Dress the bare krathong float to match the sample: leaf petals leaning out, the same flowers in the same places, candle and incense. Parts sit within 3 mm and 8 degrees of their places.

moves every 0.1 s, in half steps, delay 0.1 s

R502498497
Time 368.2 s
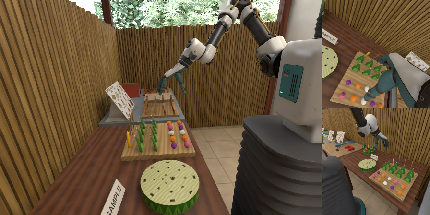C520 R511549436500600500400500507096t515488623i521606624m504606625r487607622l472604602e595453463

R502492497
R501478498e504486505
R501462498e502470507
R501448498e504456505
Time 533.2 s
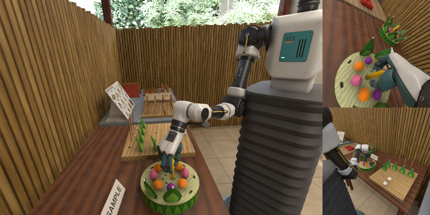C520 R506606372499600501439500421029t515525624i524569625m507568625r490539564l478541557e586569434

R500494500
R503492500l501500501
R503488500r500501501
R503480500l500499501
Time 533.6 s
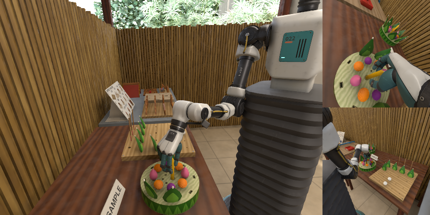C520 R506606372499600501439500421029t515525624i524569625m507568625r490539565l478540558e586569434

R503468500l500499501
R503458500
R503452500
R499450502
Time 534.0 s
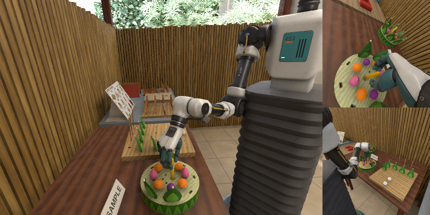C520 R506599372499600501439500421029t515525624i524569625m507568625r490540566l478539559e585568433

R495452506
R489458517500504500500
R482462529500508500500t500499500m500501500
R479472534500508500500
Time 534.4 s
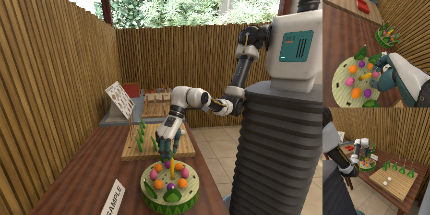C520 R504590375499600501437500422029t515525624i524569625m507568625r490540566l478539559e581568435

R476480534500508500500
R482488527499506502500
R491494515499504502500
R497496508
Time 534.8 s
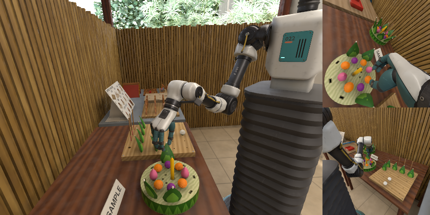C520 R499587381498600500434499425030t515524624i524569625m507569625r490540566l478539559e577567440

hold
hold
hold
Rt500498501i499504501m499499499
Rt500489501i498514502m499487491
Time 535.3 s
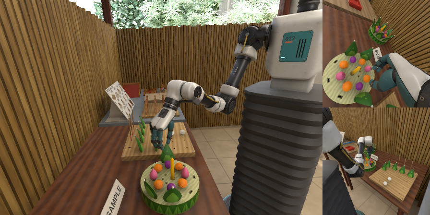C520 R499587382498600500433499426030t515524624i524569625m507569625r490540566l478539559e577567441

Rt500477501i495526501m499478475
Rt500469498i494529498m500479461
Rt500474497i494523496m501487463
Ri495512497m501496478
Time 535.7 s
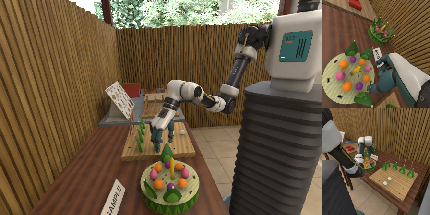C520 R499587382498600500433499426059t515498625i519598626m506546593r490540566l478539559e577567441

Rm500498491
Rm500500494
hold
Rt500504501i500498501
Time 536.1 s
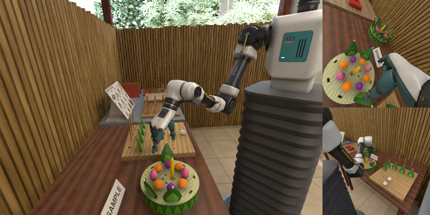C520 R499587382498600500433499426072t515488623i515605624m506544576r490540566l478539559e577567441

R502496501500502500500t500515501i500489502
R498496506t500517498i500489501
R492494517500504500500t500514495i500489500
R485492526500506500500t500511489
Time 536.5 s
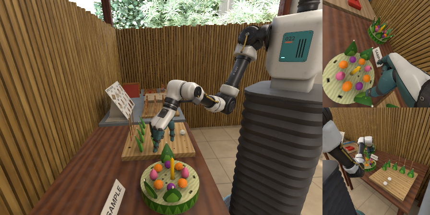C520 R498587383498600500432499426050t515503623i515594627m506544574r490540566l478539559e576567442

R474488540499510502500t501511485i500491489
R464484553499514502500t501512487i501488482
R453482567499518502500t501513493i501489484
R443482580499520502500t501510497i501491491
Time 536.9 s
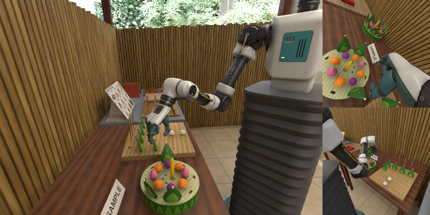C520 R492585393498600500426498432029t516518608i516580612m506544574r490540566l478539559e570565453

R436482592498522503500t501510499i501490498
R431480599498524503500i502488500
R430480600498526503500t499497499i500499499m500500499
R429482602499526502500t500492500i500501500m500499500
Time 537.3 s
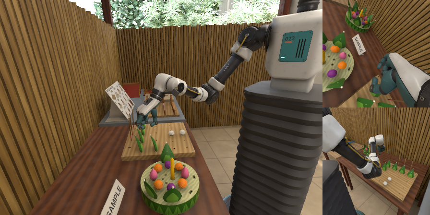C520 R477581413496600499416496446012t517528606i517568608m506544574r490540566l478539559e561557473

R429486602498526503500t500498500i500497500
R430488600498524503500i501495501
R434492596498524503500
R438496591499524504500t500504500i500498500m500501500
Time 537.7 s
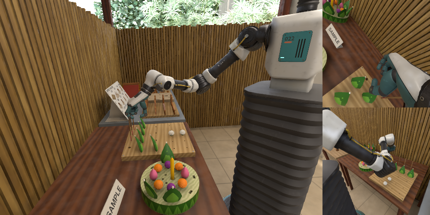C520 R461579435495600498407494463014t517525606i518566608m506543574r490540566l478539559e554546486

R447504578500520503500t501504500
R456510564500516503500t500499500i500498499
R469518544500512503500t500501499i500496498m500500499r500500499l501500499
R481524528500508503500t500499500i500499499m500500501r500500501l501500500
